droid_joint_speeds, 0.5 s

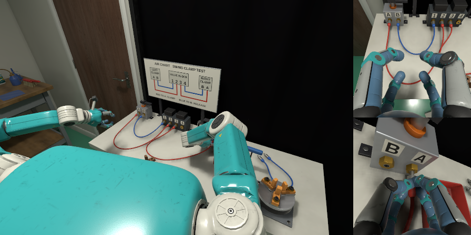R joints 93 17 -124 67 51 -69 -129, 649 -192 51, 71 -49 -51, -64 -75 -16, 4, tips 0 -3 120, 5 0 122, 0 15 121, -16 0 121. L joints 33 86 -34 129 -134 45 10, 501 326 217, 80 -24 -55, 19 -77 61, 37, tips 0 25 123, 25 0 123, 0 -25 123, -25 0 123. Torso joints 487. Base. Camera -139 -228 719, 80 24 -55, 27 -96 -4

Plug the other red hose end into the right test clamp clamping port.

[-0.04, -0.02, 0.01, -0.15, 0.01, 0.07, -0.09, 1.00, 0.000, 0.014, -0.026, -0.014, 0.000, -0.042, 0.000, -0.016, -0.036, 0.016, 0.000, -0.036, 0.01, -0.01, -0.01, -0.01, 0.00, 0.01, -0.01, 0.71, 0.000, 0.000, 0.000, 0.000, 0.000, 0.000, 0.000, 0.000, 0.000, 0.000, 0.000, 0.000, 0.000, 0.000, 0.000, 0.000]
